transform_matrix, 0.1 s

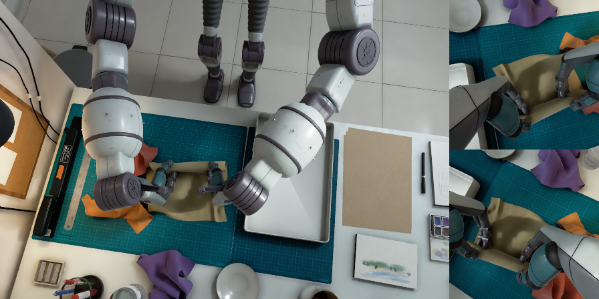R 717 -111 47, -81 18 -56, 58 8 -81, 20, tips 21 36 153, 30 73 154, 6 80 155. L 698 18 46, -74 -40 -55, -57 -8 82, 13, tips 21 -40 153, 30 -72 155, 5 -75 155. Base. Camera 924 78 1038, -29 -3 -96, -14 99 1
right matrix: 0.105 0.575 -0.811 0.717 0.980 0.080 0.183 -0.111 0.170 -0.814 -0.556 0.047; gripper: 0.020; thumb: 0.021 0.036 0.153; index: 0.030 0.073 0.154; middle: 0.006 0.080 0.155
left matrix: 0.369 -0.568 -0.736 0.698 -0.915 -0.081 -0.396 0.018 0.166 0.819 -0.549 0.046; gripper: 0.013; thumb: 0.021 -0.040 0.153; index: 0.030 -0.072 0.155; middle: 0.005 -0.075 0.155
base: 0.000 0.000 0.000

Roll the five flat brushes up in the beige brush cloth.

right matrix: 0.099 0.603 -0.791 0.718 0.979 0.084 0.186 -0.111 0.178 -0.793 -0.582 0.046; gripper: 0.005; thumb: 0.022 0.044 0.152; middle: 0.006 0.075 0.153
left matrix: 0.361 -0.603 -0.711 0.699 -0.916 -0.085 -0.393 0.018 0.176 0.793 -0.583 0.047; gripper: 0.010; thumb: 0.021 -0.042 0.153; middle: 0.005 -0.073 0.154
